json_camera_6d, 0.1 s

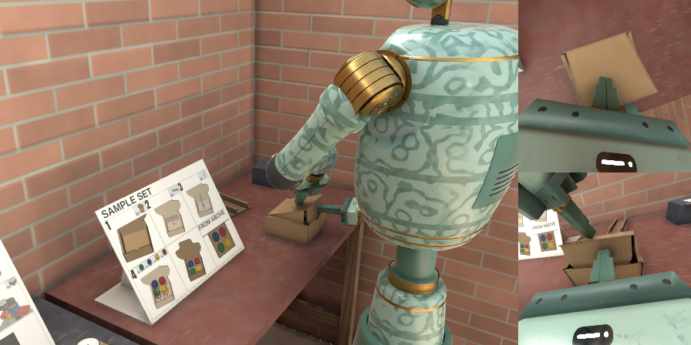R 199 116 1600, -94 -4 34, 34 -35 88, 0. L 128 90 1586, -24 67 70, 86 -18 47, 0. Base. Camera 784, 1 -93 -37
{"right": {"position": [0.199, 0.116, 1.600], "rotation": [-0.082, -0.937, -0.338, 0.337, -0.345, 0.876], "gripper": 0.000}, "left": {"position": [0.128, 0.090, 1.586], "rotation": [-0.440, -0.722, 0.534, 0.864, -0.180, 0.470], "gripper": 0.000}, "base": [0.000, 0.000, 0.000]}

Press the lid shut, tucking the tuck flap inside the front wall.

{"right": {"position": [0.208, 0.117, 1.596], "rotation": [-0.081, -0.937, -0.339, 0.336, -0.346, 0.876], "gripper": 0.000}, "left": {"position": [0.128, 0.094, 1.588], "rotation": [-0.441, -0.722, 0.533, 0.864, -0.180, 0.470], "gripper": 0.005}, "base": [0.000, 0.000, 0.000]}
